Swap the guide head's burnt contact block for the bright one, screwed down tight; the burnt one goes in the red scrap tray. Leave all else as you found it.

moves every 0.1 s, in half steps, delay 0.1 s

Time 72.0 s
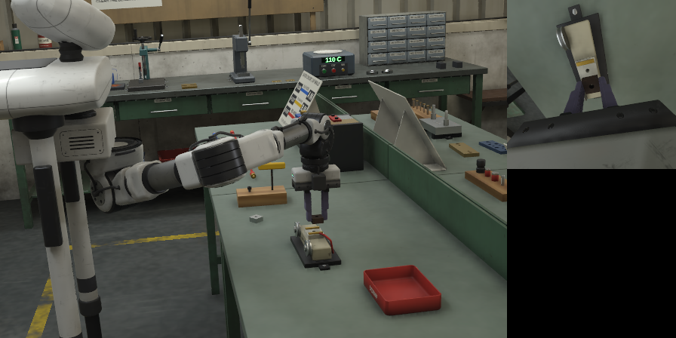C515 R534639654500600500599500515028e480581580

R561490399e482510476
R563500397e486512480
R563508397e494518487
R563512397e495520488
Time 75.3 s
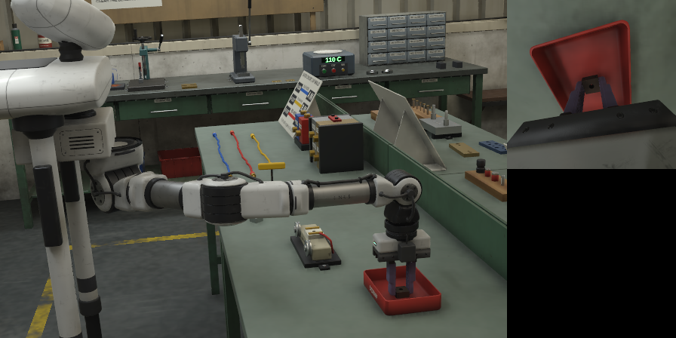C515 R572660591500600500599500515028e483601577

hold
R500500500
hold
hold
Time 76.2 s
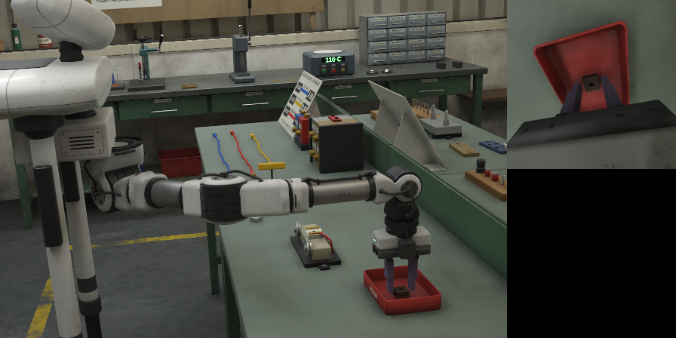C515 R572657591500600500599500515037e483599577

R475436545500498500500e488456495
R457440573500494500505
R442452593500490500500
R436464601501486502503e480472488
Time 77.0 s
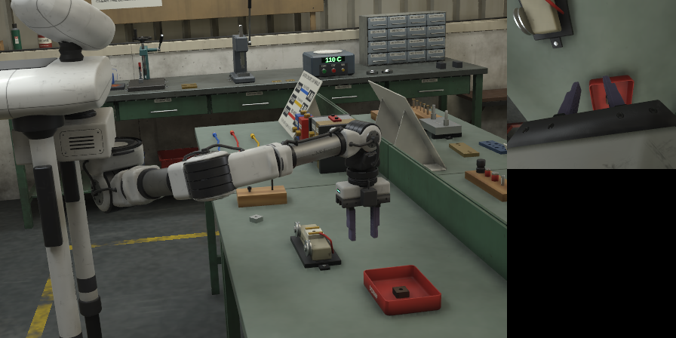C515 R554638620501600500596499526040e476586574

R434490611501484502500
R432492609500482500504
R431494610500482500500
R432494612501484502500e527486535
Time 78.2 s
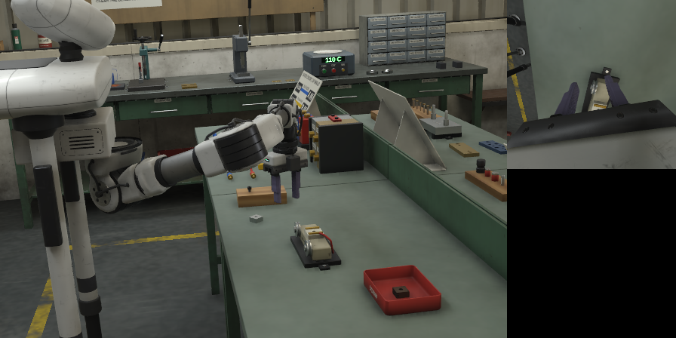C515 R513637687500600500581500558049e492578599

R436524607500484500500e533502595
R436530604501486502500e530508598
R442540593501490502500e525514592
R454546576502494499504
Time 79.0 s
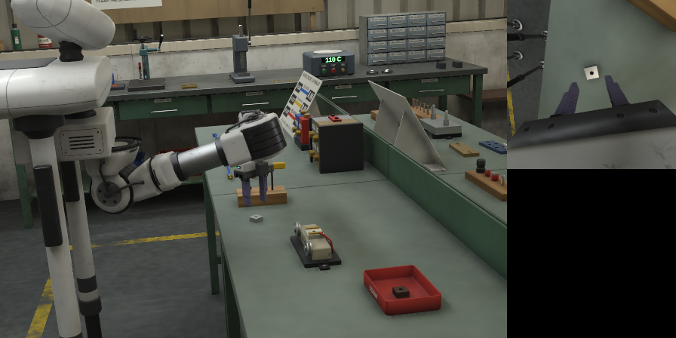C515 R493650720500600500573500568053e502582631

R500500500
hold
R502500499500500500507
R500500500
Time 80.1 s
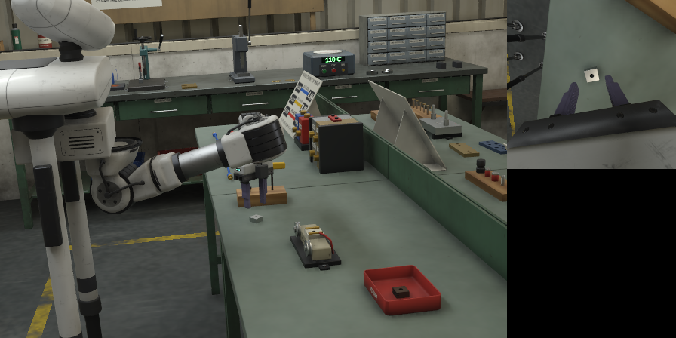C515 R493652721500600500573500568050e502584631

R500548500e505520506
R500538500e502510506
R500522500e501504502
Re502506499
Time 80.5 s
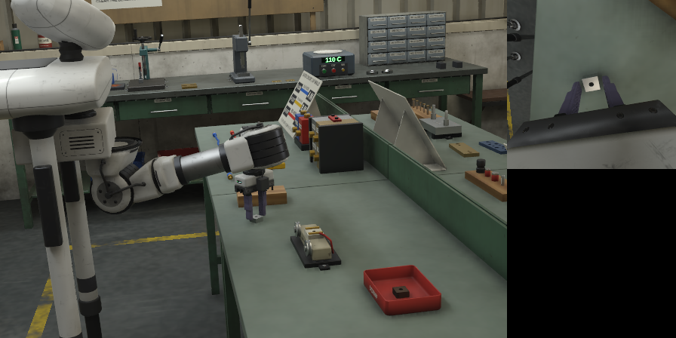C515 R493661721500600500572500569040e504588632

R500502500
hold
R500500500500500500476
hold
hold
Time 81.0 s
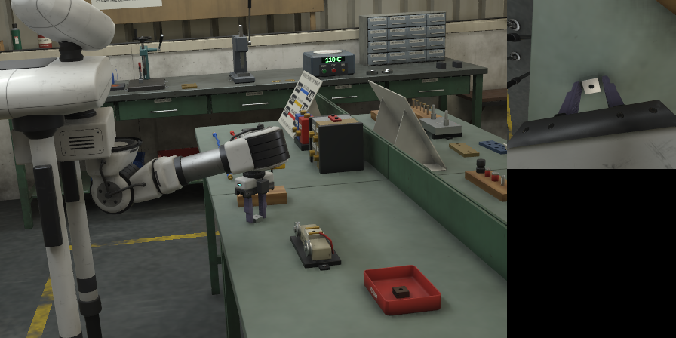C515 R493662721500600500572500569040e504588632

hold
hold
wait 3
R503484495
R510466487500502500500
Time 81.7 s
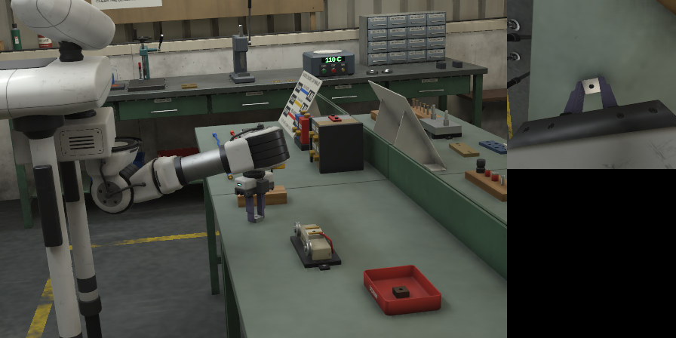C515 R493662721500600500572500569028e504588632

R523450462500510500500
R538444437500516500500e482466432
R551446412500524500500e474464410
R558448401500530500500e467470402
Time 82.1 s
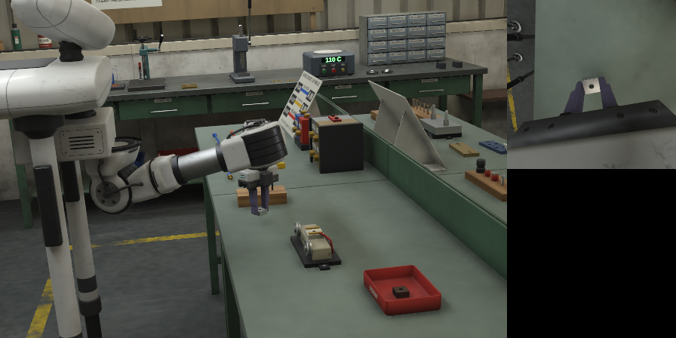C515 R498653714500600500576500565028e502584624

R561454396500532500500e463478403
R561458396498532501500e460482409
R563462395497532500500e458484415
R564466393499534498500e456486422
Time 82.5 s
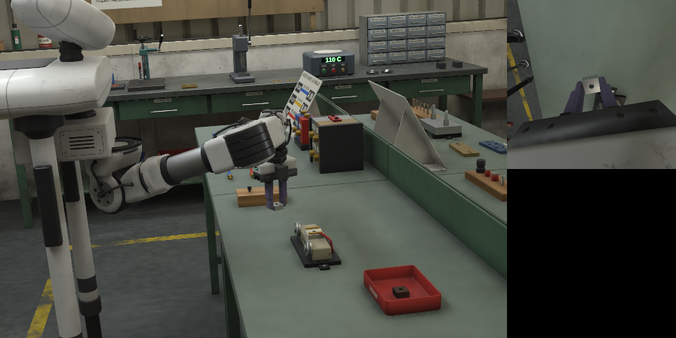C515 R508645696500600501587500549028e494579604

R565470391500534500500e454490427
R563476392500532500500e456494435
R560484400500526500500e462498448
R551494412499520498500
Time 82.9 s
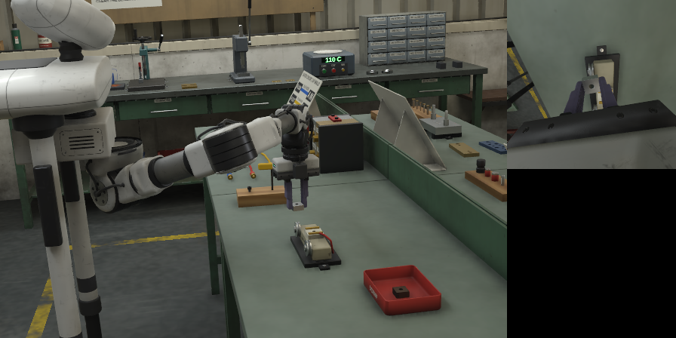C515 R523637671500600501597500525028e485577588

R537508438497512500500
R522516464498506501500
R510514487500502500500
hold
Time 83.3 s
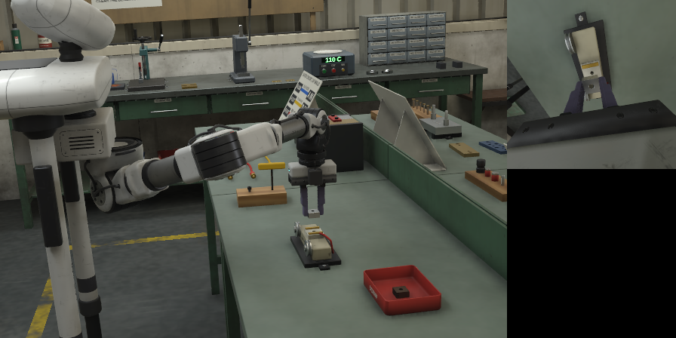C515 R531638657500600500599500515028e481579582

hold
hold
hold
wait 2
R498506504494500500500
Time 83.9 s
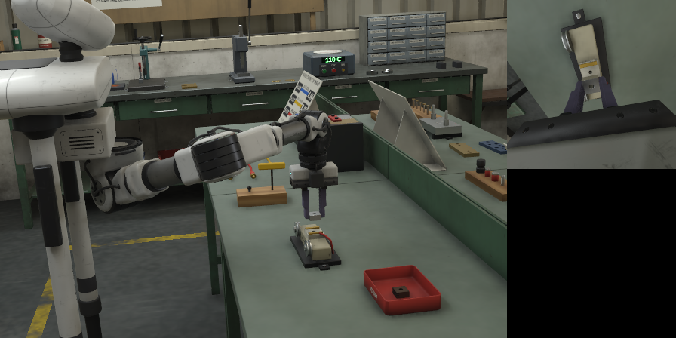C515 R531639657500600500599500515028e481579582

R498512507492500499500
R499522508485500497500
R500526506482500497500
R498524504485500497500
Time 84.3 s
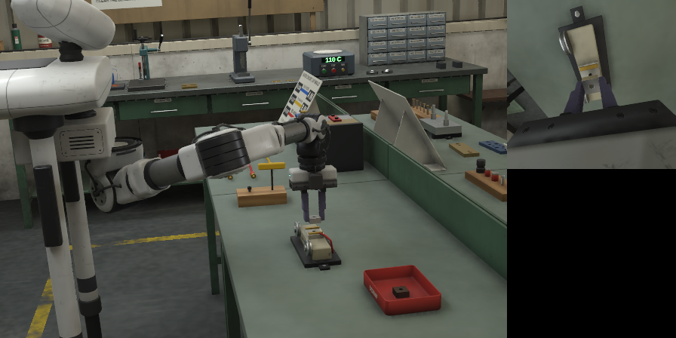C515 R531642658501600492599500515028e483578585

R500518500490500498500
R499514498
R500510500
R500506503
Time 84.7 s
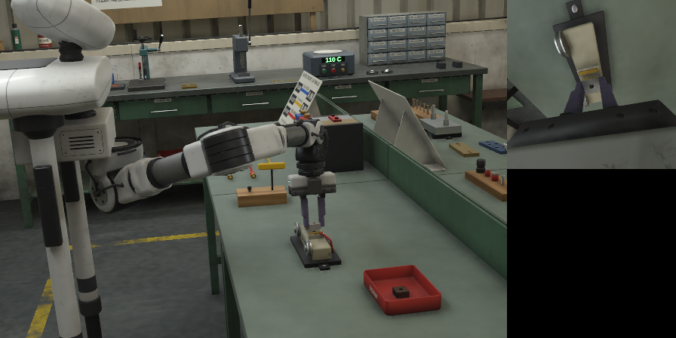C515 R531646658502599486599500515028e485578588

R500504503
R498502504
R498502504503500500500
R500500503510500502500
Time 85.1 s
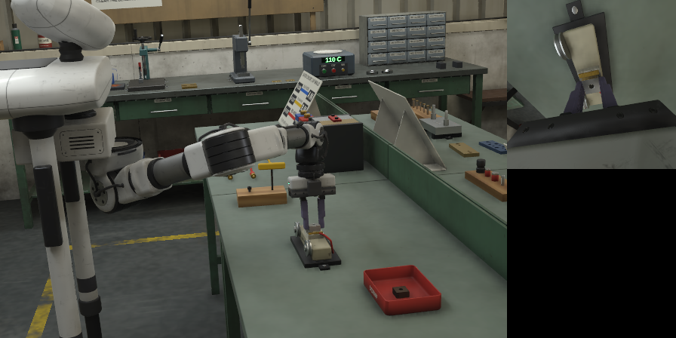C515 R531647659502599486599500515028e485579588

R500502503518500503500e488514476
R501504502521500503500
R500504500517500501500
hold
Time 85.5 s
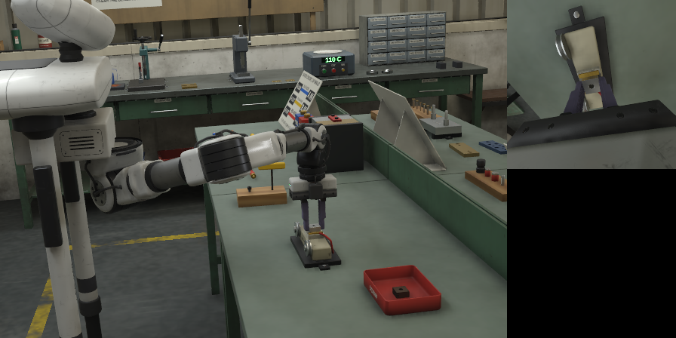C515 R531648659501600497599500515028e483581584

R500502500503500500500
hold
hold
R500500500
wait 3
R500500500500500500514
R500500500500500500510
hold
hold
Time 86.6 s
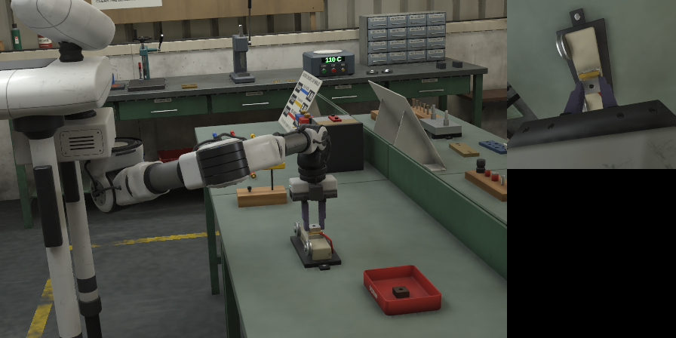C515 R531648659500600500599500515028e483583582

hold
hold
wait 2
R500484500
R498468504
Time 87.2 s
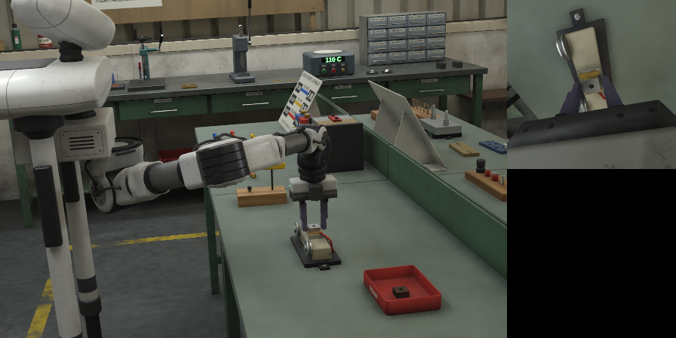C515 R531648659500600500599500515038e483583582

R491454521500498500500
R484450543500494500500
R471452571500482500500e520474543
R464456593500472500503e531476558
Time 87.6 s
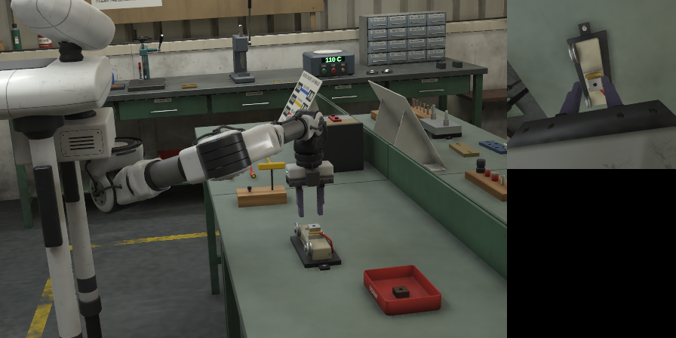C515 R529638664500600500598500518038e483579585

R456462605500462503500e545506566
R455468611501456502497e552522574
R455476611500452500500e547514581
R455476611500452500493e539500590
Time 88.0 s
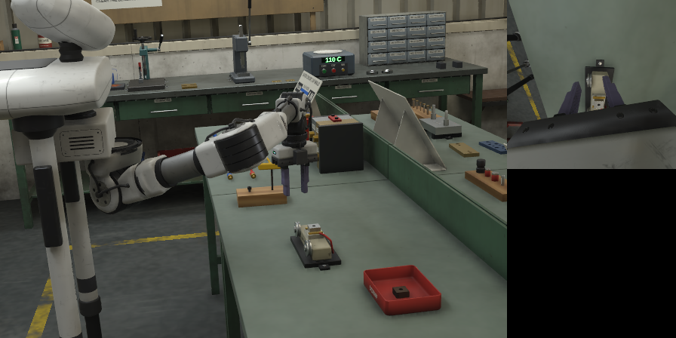C515 R520631686500600500590500544039e491579598

R454478612500452500500e533496595
R454482612500452500500e527494600
R455484614500454500500e522496604
R455486614500454500500e516498606
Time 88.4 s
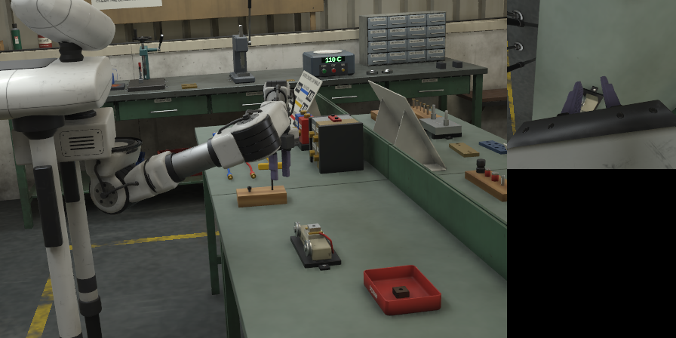C515 R511627709500600499570500572034e498578617

R455488614501452502500e511502609
R454490612503452500497e503502610
R454494612502454499507e498506612
R454496612502454499500e490508613
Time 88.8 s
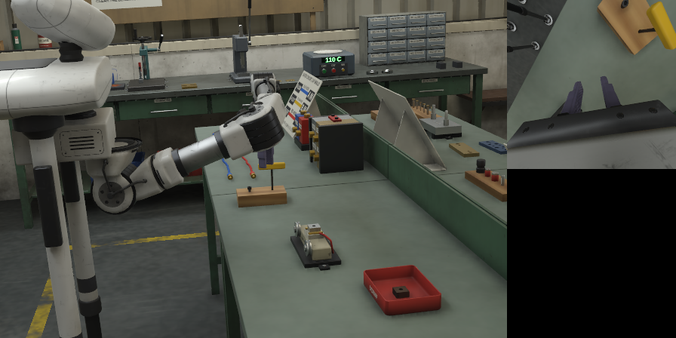C515 R502625729499600500546501589034e501578640

R452498614500452500500e482510615
R455502611501454502500e475510613
R460510599502460499500
R469518578502468499500
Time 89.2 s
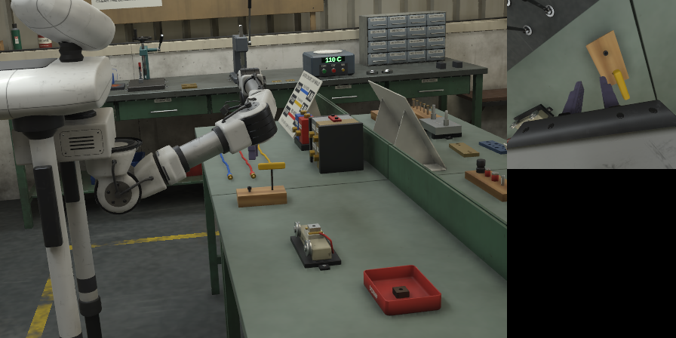C515 R492624755499600499511501599031e497580663

R480530548502476499500
R491542523501482502497
R498560507501486502500
R500570503500488500500e509528495
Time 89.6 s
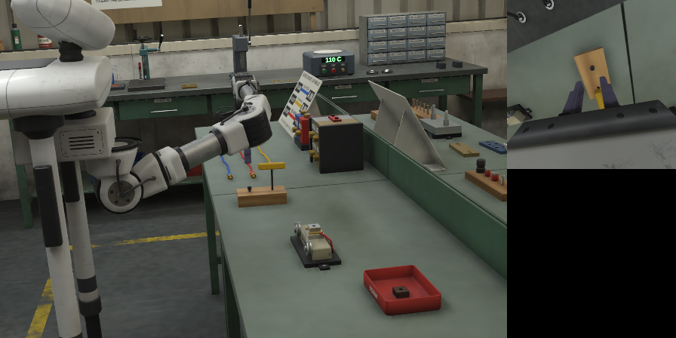C515 R488631764500600500494500600031e495584675

R500562500e507524496
R500542500e506518495
R502522499
hold
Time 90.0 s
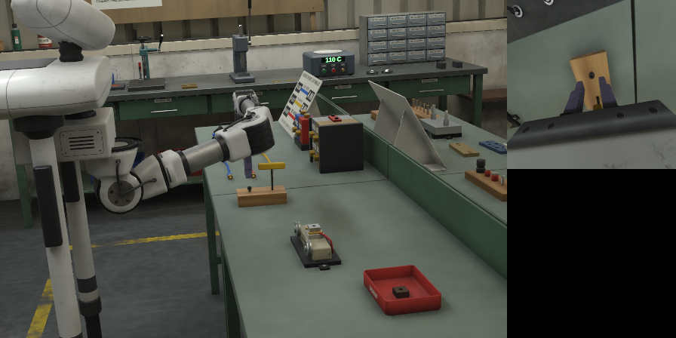C515 R488641764500600499490501600028e496590674

hold
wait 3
R500500500500498500500
hold
hold
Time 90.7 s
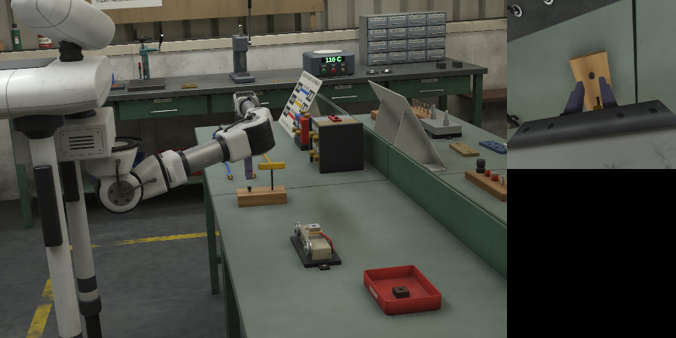C515 R488643764500600499489501599028e496590674

R500514500500500500497
R498528501500500500495
R500538500500500500505
R500538500
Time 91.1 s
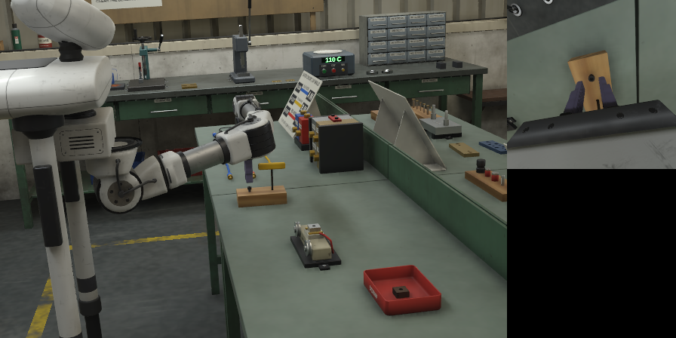C515 R488646764500600499489501599028e497592674

R500528500
R500518500
hold
hold
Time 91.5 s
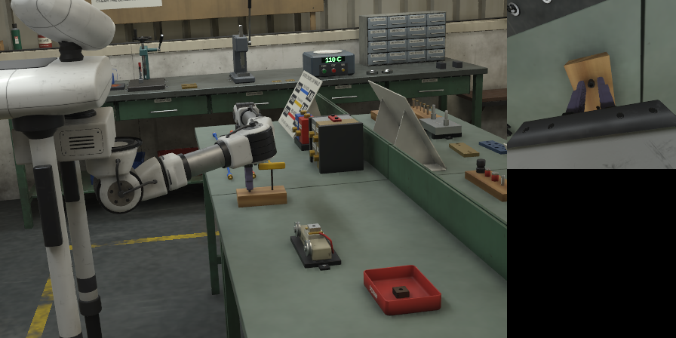C515 R488651764500600500489500599023e497595674

hold
R500500500500500500484
hold
hold
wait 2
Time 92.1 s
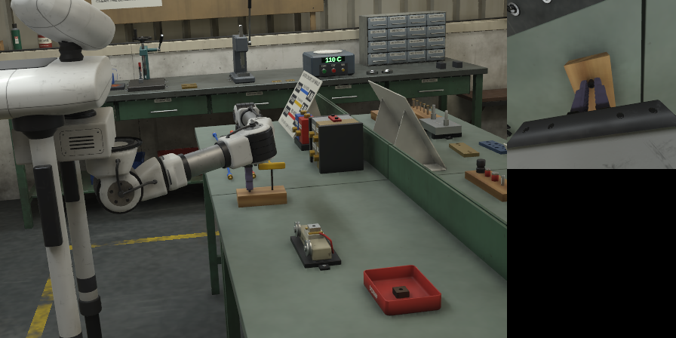C515 R488651764500600500489500599012e497595674

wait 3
R500482500e497484497
R500462500
R500434500500492500500
R500418500500480500500
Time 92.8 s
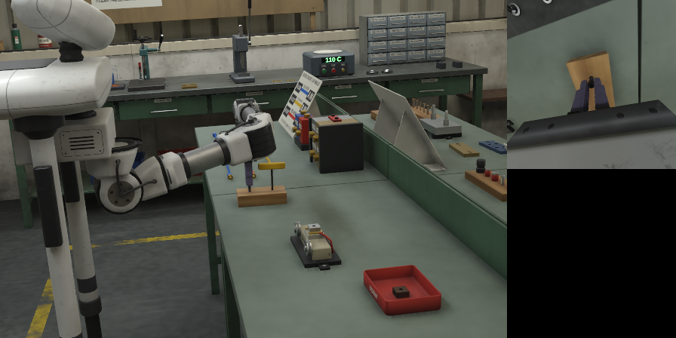C515 R488648764500600500489500599012e497593674

R502412496501462502500e492460496
R504418486500448500500
R516434460500430500500
R527452436500416500500
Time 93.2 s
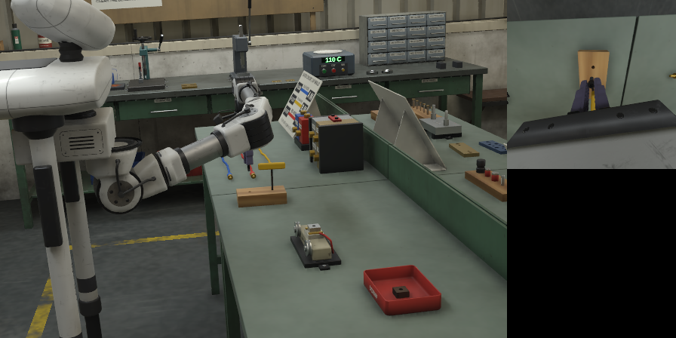C515 R489629762500600500461500592012e496586673

R537470411500402503500e530500417
R540480401498394501500e529506407
R542490394498392501500e523498397
R542496394498392501500e516496395
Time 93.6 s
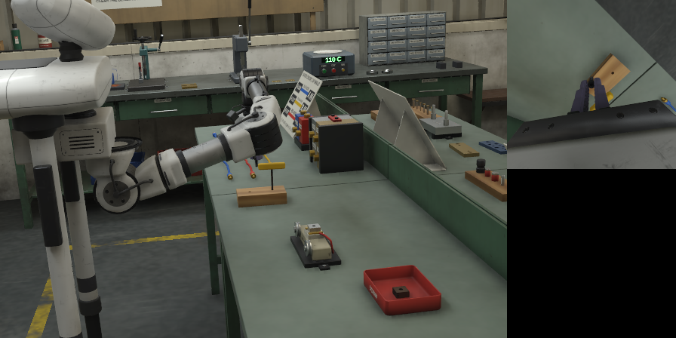C515 R496623744500600501411500545012e501585658

R543500393498390501500e510498394
R542504394498390501500e503496395
R542508394500390503500e499506396
R542508394501390502500e490500396
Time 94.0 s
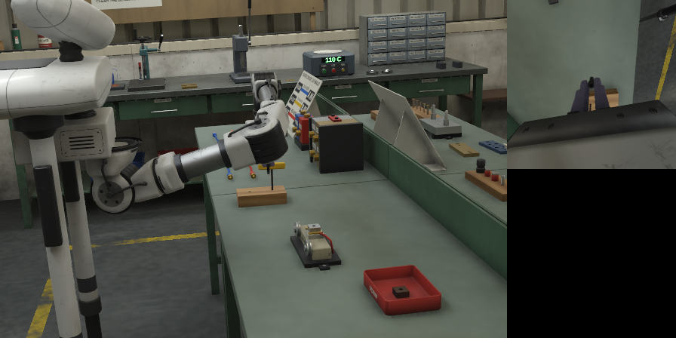C515 R505624722500600500404500470012e503585636

R542510394500390500500e487508398
R542510394500390500500e480500402
R540514396498390501500e478510406
R543514396500390500500e470500408
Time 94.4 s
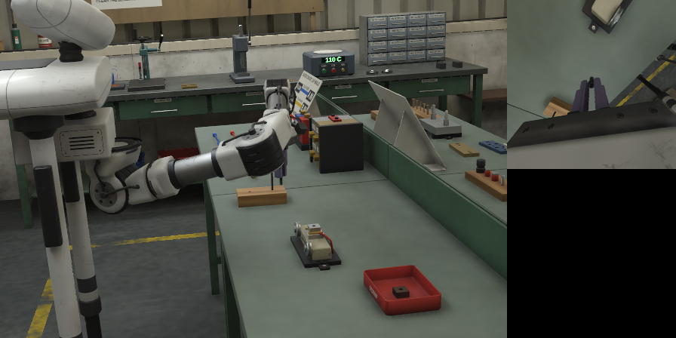C515 R513626701500600500452500412012e500586615

R543516396500388500500e469512414
R542516394500390500500e467522418
R541520397501394502500e463516422
R540522398500404500500e462518427
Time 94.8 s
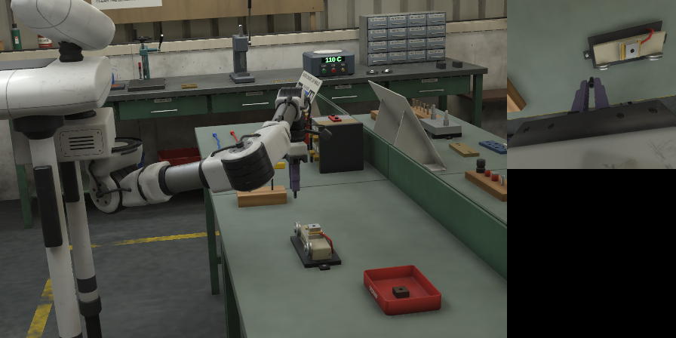C515 R522629679500600500527500404012e494589597

R536522407500426500500e467522439
R531522419500452500500e472526451
R523520441500476500500
R515518462500490500500
